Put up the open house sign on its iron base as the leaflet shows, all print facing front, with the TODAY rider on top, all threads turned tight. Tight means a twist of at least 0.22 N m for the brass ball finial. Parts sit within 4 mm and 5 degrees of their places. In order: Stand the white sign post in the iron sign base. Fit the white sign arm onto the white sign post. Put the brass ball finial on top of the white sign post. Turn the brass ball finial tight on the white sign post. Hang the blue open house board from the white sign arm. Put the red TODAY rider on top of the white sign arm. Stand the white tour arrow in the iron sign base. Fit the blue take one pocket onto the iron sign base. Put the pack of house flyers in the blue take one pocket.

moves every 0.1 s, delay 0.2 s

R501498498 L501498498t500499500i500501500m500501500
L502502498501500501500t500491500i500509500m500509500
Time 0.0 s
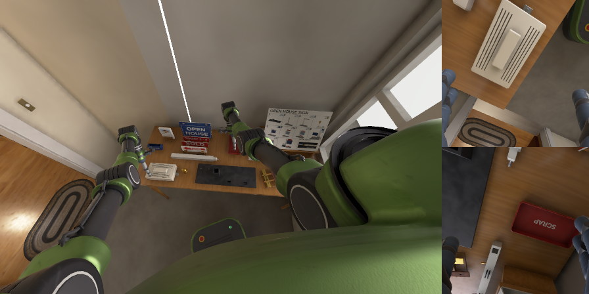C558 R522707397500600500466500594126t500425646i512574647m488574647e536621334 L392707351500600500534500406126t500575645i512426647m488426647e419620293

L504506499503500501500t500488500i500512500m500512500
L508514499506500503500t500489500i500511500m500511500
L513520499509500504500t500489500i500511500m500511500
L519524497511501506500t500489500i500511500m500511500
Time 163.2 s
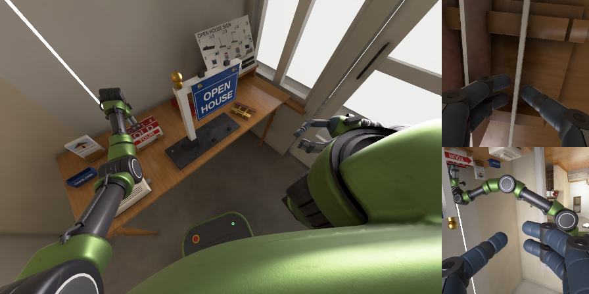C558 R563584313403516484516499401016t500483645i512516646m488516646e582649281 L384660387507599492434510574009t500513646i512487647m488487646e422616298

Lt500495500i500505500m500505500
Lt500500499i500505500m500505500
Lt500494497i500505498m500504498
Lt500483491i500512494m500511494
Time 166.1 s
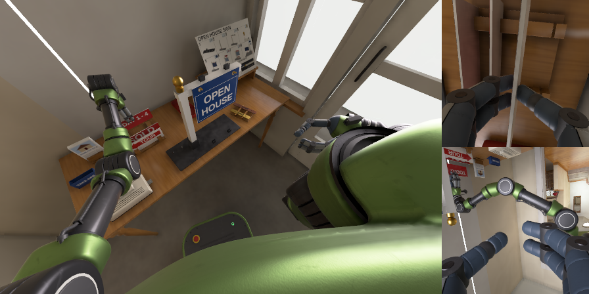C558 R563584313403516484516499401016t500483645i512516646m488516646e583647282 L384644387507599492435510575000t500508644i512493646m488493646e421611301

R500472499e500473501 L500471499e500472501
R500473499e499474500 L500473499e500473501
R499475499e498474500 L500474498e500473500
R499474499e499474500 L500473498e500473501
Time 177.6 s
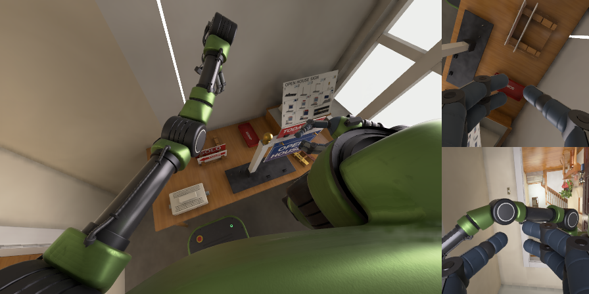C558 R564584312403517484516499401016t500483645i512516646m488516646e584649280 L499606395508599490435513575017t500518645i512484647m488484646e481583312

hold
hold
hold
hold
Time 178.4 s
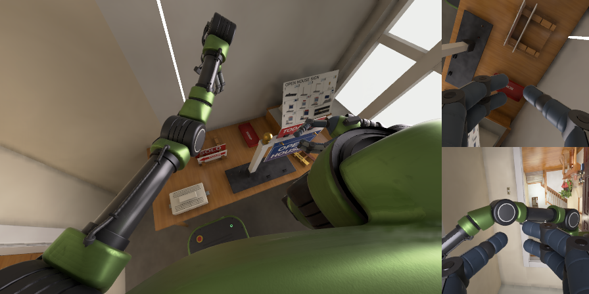C558 R563584313403516484516499401016t500483645i512516646m488516646e582649281 L498606396508599490435513575017t500518645i512484647m488484646e479583313

hold
L499506498500498497500
L500513498499495494500
L501526497497490490500
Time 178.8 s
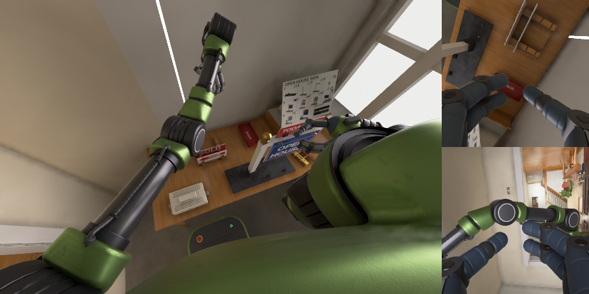C558 R563584313403516484516499401016t500483645i512516646m488516646e581649281 L498606396508599490435513575017t500518645i512484647m488484646e479583313

L501536497496485486500
L501548495494479481500
L501555494493475478500
L499556493491472477500
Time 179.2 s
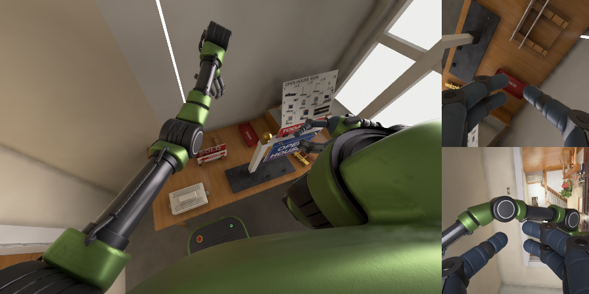C558 R563584313403516484516500401016t500483645i512516646m488516646e581649281 L499616395521597488428523565017t500518645i512484647m488484646e474589313

L498554492490471477500
L496551491489470478500
L495548491488470479500
L493546490487470480500
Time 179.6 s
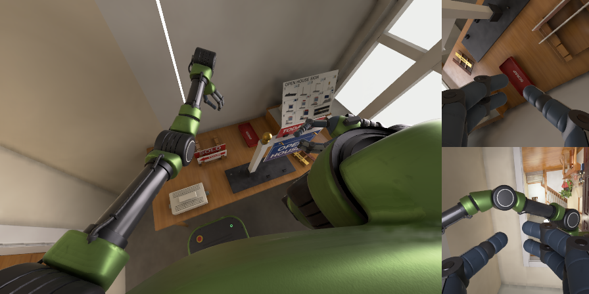C558 R563584313403516484516499401016t500483645i512516646m488516646e581649281 L500634394549586490421549537017t500518645i512484647m488484646e467601310

L491543490486470481500
L490541488485470482500
L488539488484469483500
L487538487482469484500
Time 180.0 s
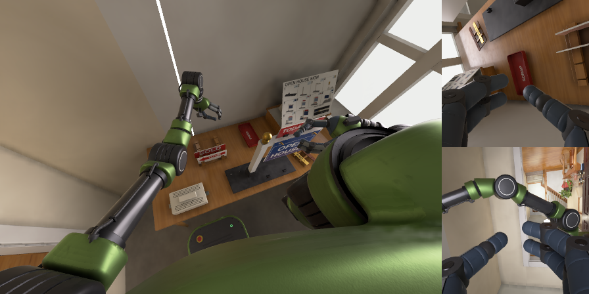C558 R563584313403516484516499401016t500483645i512516646m488516646e581649281 L498650391570572500428570500017t500518645i512484647m488484646e459611306

L485537486481470485500
L484536484480471486500
L483535483480471486500
L482534482479471487500
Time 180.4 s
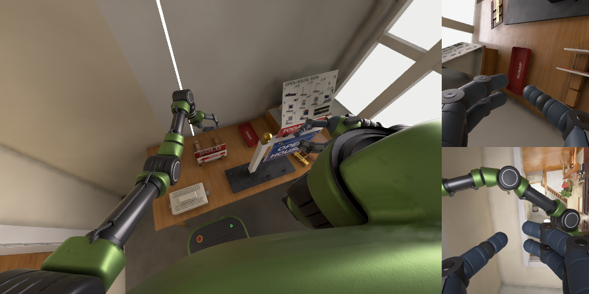C558 R563584313403516484516499401016t500483645i512516646m488516646e581649281 L494663387580559513449577462017t500518645i512484647m488484646e452621299

L481534481478471487500
L481533479477472487500
L481533477476473488500
L481532474475474488500
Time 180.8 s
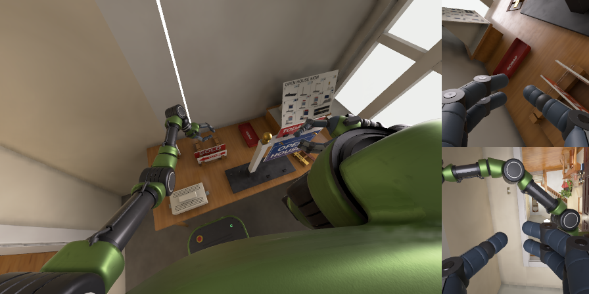C558 R563584313403516484516499401016t500483645i512516646m488516646e581649281 L489674382581551527480569431017t500518645i512484647m488484646e447629291

L481532472474475488500
L481531471473476488500
L482529470473477488500
L484526471475479489500
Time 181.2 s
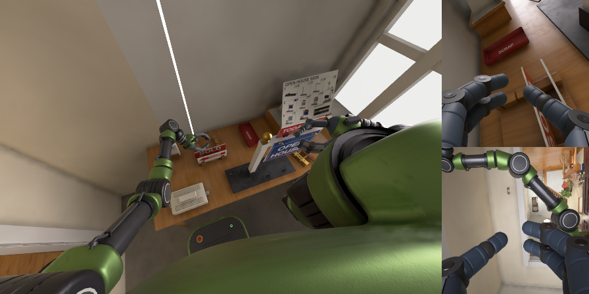C558 R563584313403516484516499401016t500483645i512516646m488516646e582649281 L482686374578550537513546412017t500518645i512484647m488484646e443637283

L487522473478482490500
L491516478483487492500
L493511484488491494500
L496506491493495497500
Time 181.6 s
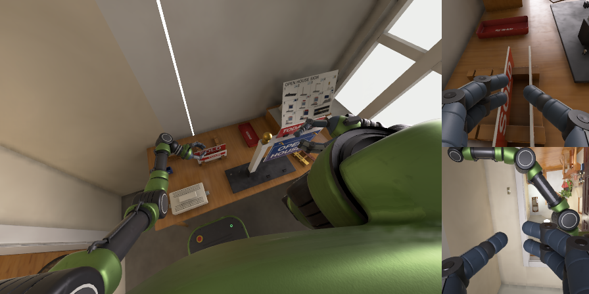C558 R563584313403516484516499401016t500483645i512516646m488516646e582649281 L477694365575552541538517409017t500518645i512484647m488484646e441642275

hold
hold
hold
hold
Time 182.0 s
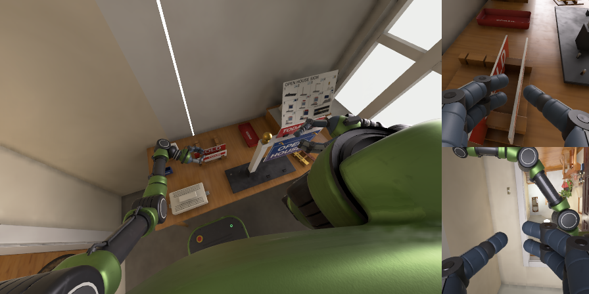C558 R563584313403516484516499401016t500483645i512516646m488516646e582649281 L476697363574552541544507411017t500518645i512484647m488484646e441642273

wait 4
L500502499
L500506499
L500511499
L499515499
L499519498500501500500
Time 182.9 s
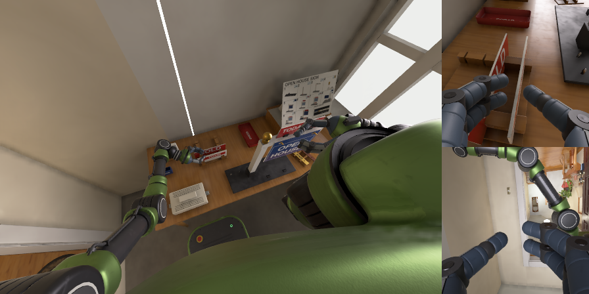C558 R563584313403516484516499401016t500483645i512516646m488516646e582649281 L476699362575552541544507411017t500518645i512484647m488484646e441642274

L499520498
L499519499
L499516499
L499512499
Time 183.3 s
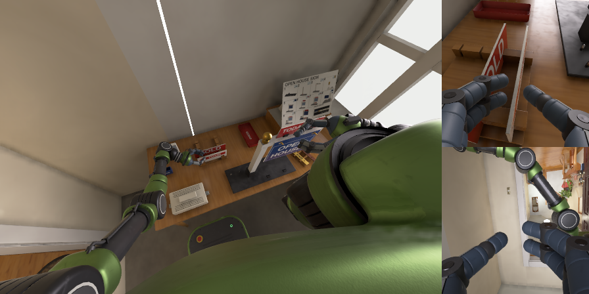C558 R563584313403516484516499401016t500483645i512516646m488516646e582649281 L476705362575552541544507410017t500518645i512484647m488484646e440640278

L500509498
hold
hold
hold
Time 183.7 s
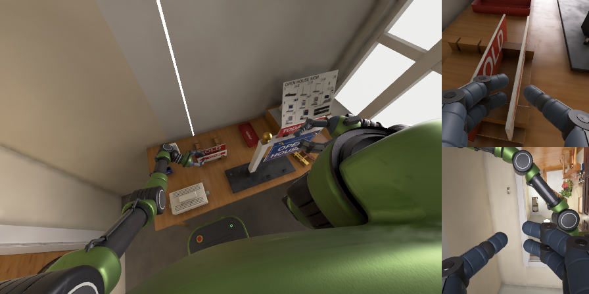C558 R563584313403516484516499401016t500483645i512516646m488516646e582649281 L476709362575552541544507410017t500518645i512484647m488484646e439638280

Lt500497500i500504500m500503500
Lt500496500i500505500m500504500
Lt500496500i500505500m500504500
Lt500496500i500505500m500504500
Lt500496500i500505500m500504500
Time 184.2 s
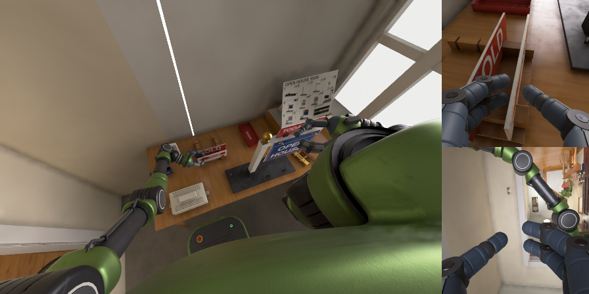C558 R563584313403516484516499401016t500483645i512516646m488516646e582649281 L476709362575552541544507410011t500515645i512487647m488486646e440638280

Lt500496500i500505500m500504500
Lt500496500i500505500m500504500
Lt500496500i500501500m500505500
Lt500501500m500505500
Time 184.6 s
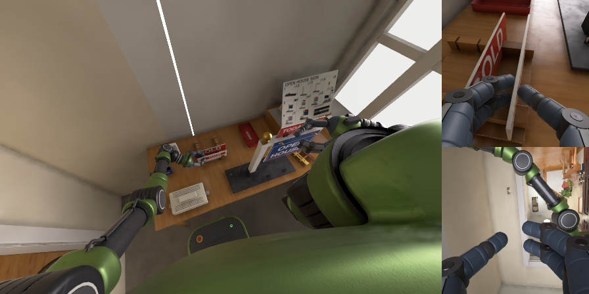C558 R563584313403516484516499401016t500483645i512516646m488516646e582649281 L476709362575552541544507410003t500511645i512492647m488490646e439638280

Lt500495497i500506497m500504498
Lt500484492i500514493m500511494
Lt500475486i500521490m500517490
Lt500475485i500521489m500519490
L499497499m500519490
L499495499i500521489
L499489499t500477486
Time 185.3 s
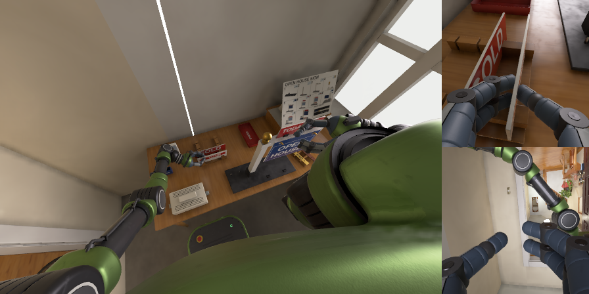C558 R563584313403516484516499401016t500483645i512516646m488516646e582649281 L476709362575552541544507410000t500508644i512493646m488493646e440638280

L500483499
L500477498
L501472496
L504473490500499499500
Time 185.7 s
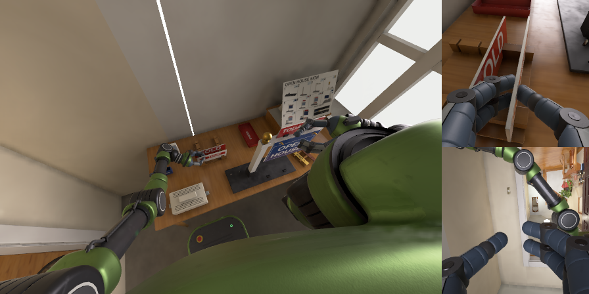C558 R563584313403516484516499401016t500483645i512516646m488516646e582649281 L476706362575553541544507410000t500508644i512493646m488493646e440640277

L508476483501498499500
L514483471
L518488461502498500500
L522493451
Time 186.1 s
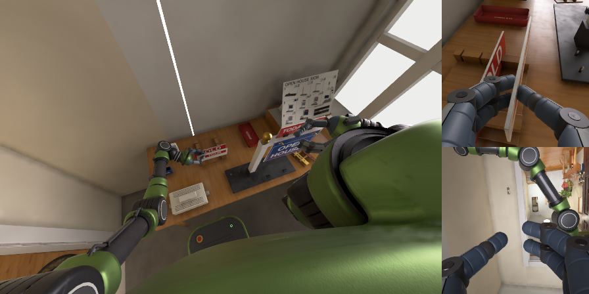C558 R563584313403516484516499401016t500483645i512516646m488516646e582649281 L478697359574552542545507411000t500508644i512493646m488493646e442646267

L523494445
L523494442
L522493440
L520491439500501499500
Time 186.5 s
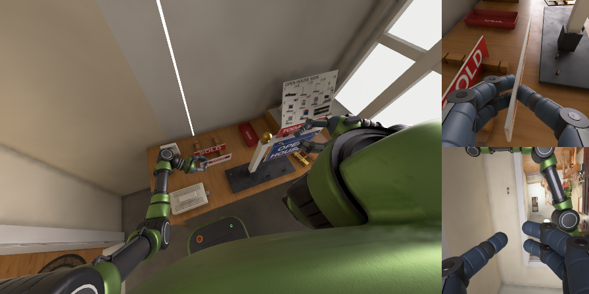C558 R563584313403516484516500401016t500483645i512516646m488516646e582649281 L485695343573552544546509412000t500508644i512493646m488493646e447653247

L519490440
L516490444
L514491451499501499500
L510492462
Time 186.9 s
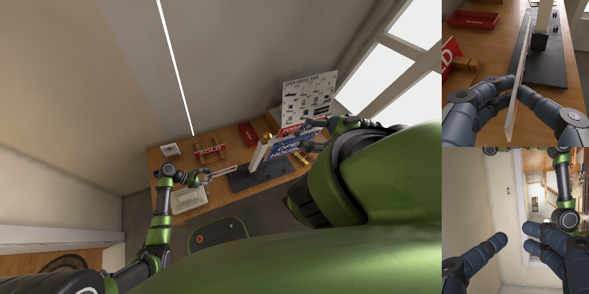C558 R563584313403516484516499401016t500483645i512516646m488516646e581649282 L492692323573552543546509412000t500508644i512493646m488493646e449655226

L507494473
hold
L501498493
hold
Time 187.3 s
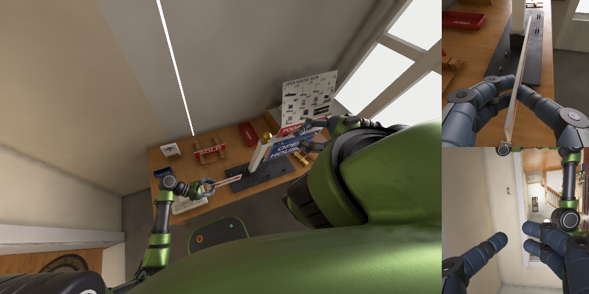C558 R563584313403516484516500401016t500483645i512516646m488516646e581649282 L496690311574553543546508411000t500508644i512493646m488493646e449654217

Lt500478487m500520489
hold
L500500499
B500497497
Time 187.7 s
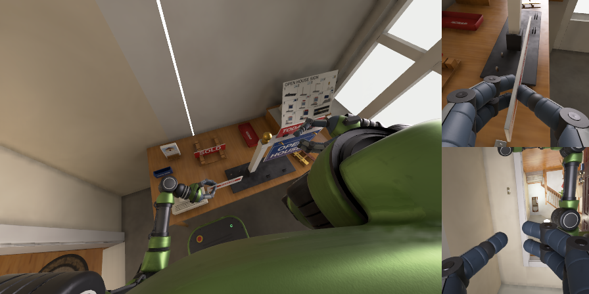C558 R563584313403516484516499401016t500483645i512516646m488516646e581649282 L496689310574552542545508411000t500508644i512493646m488493646e449654216

B498488488
B495476475
B492464462
B490454452
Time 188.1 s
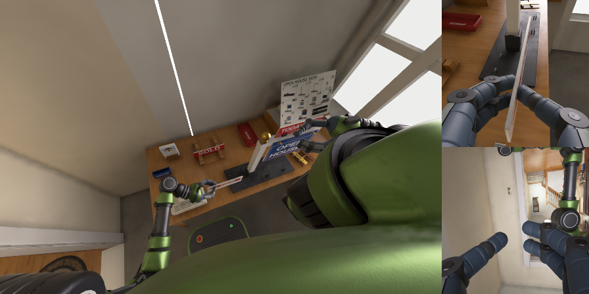C558 R563584313403517484516499401016t500483645i512516646m488516646e586649281 L497690310574552542545507411000t500508644i512493646m488493646e453654217

B489448445
B488445441
B488444441
B488447444
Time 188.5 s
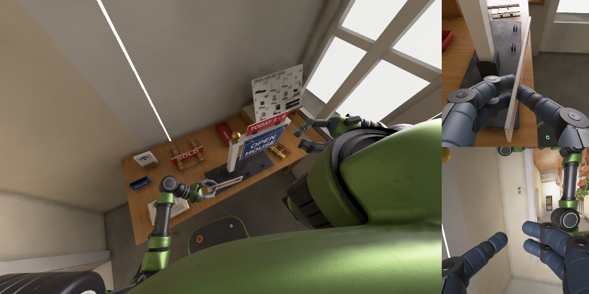C558 R563584313403516484516499401016t500483645i512516646m488516646e586649280 L496690310574552542545507411000t500508644i512493646m488493646e452654217

B490453450
B492461458
B494472469
B496484482
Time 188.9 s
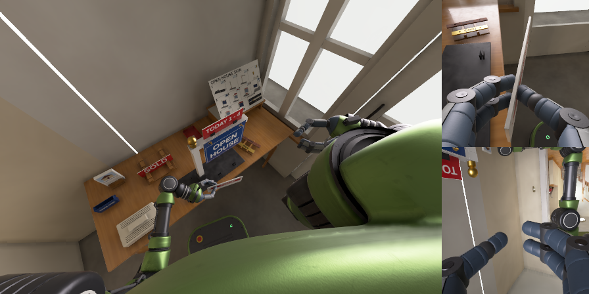C558 R562585313403516484516500401016t500483645i512516646m488516646e583649281 L495690310574553542545508411000t500508644i512493646m488493646e449654217

hold
hold
hold
R501500500
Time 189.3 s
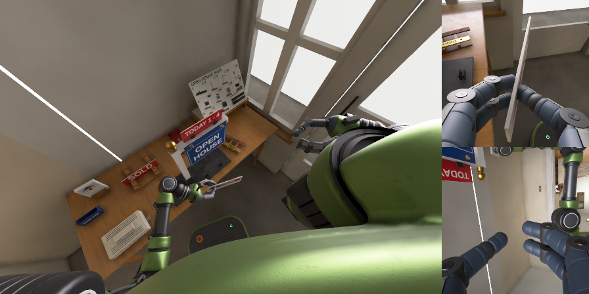C558 R562584313403516484516500401016t500483645i512516646m488516646e580649282 L495690310574552542545508411000t500508644i512493646m488493646e448654216

hold
hold
hold
hold
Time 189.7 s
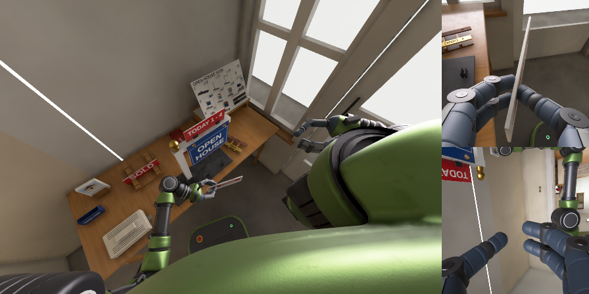C558 R563584313403516484516499401016t500483645i512516646m488516646e582649282 L496690310574552542545507411000t500508644i512493646m488493646e449654216

hold
L497501504500498499500
L495502510500495499500
L490505521500491499500
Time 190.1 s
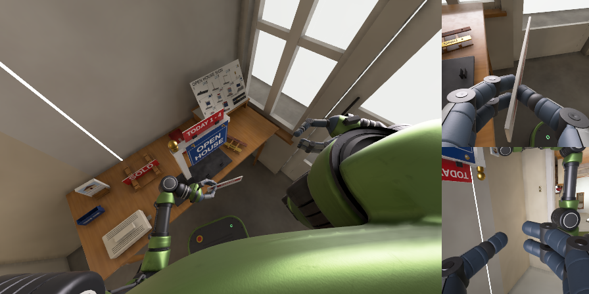C558 R563584313403516484516499401016t500483645i512516646m488516646e582649282 L496690310574552542545507411000t500508644i512493646m488493646e449654216

L485508530500486499500
L480510539500482499500
L478512545501480499500
L478514543501480499500
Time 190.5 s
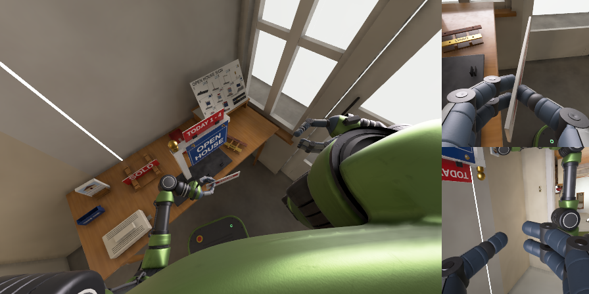C558 R563584313403516484516499401016t500483645i512516646m488516646e581649282 L492692318569552550555506417000t500508644i512493646m488493646e449654219

L481515538501482499500
L485516528500487500500
L490516518500491500500t500478488i500522488
L495513509
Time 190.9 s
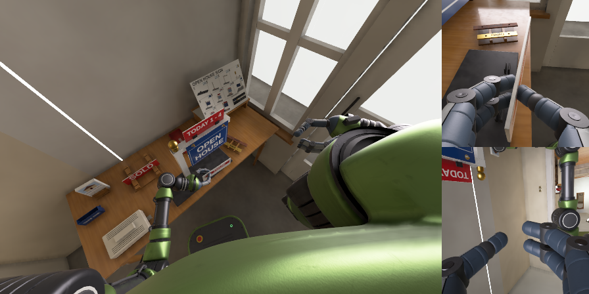C558 R563584313403516484516499401016t500483645i512516646m488516646e582649282 L485697333557550564572506431000t500508644i512493646m488493646e449655224

L498510503
L499506500
hold
hold
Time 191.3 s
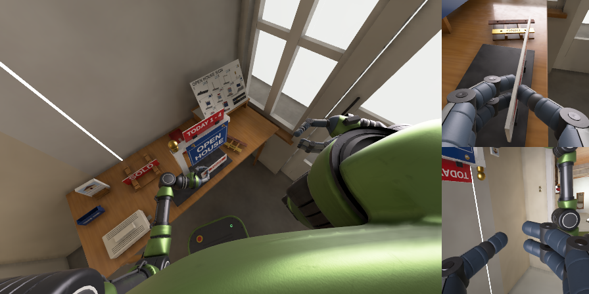C558 R563584313403516484516499401016t500483645i512516646m488516646e582649282 L483701337554551568576506435000t500508644i512493646m488493646e449655226

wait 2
L500502499
L500504499501500500500
L500505499
L500506499
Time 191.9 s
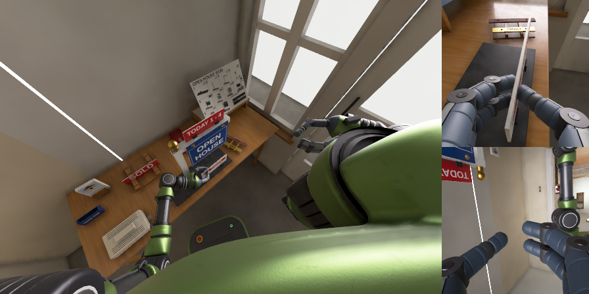C558 R563584313403516484516499401016t500483645i512516646m488516646e581649282 L483702337553551568576506435000t500508644i512493646m488493646e449655226

L500506499
L500506499
L500506499
L500506499
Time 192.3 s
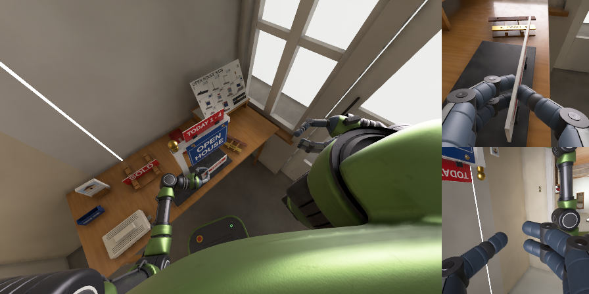C558 R563584313403516484516499401016t500483645i512516646m488516646e581649282 L484704337553550568576507435000t500508644i512493646m488493646e449655227

L499506499
L499506499
L499506499
L500506499
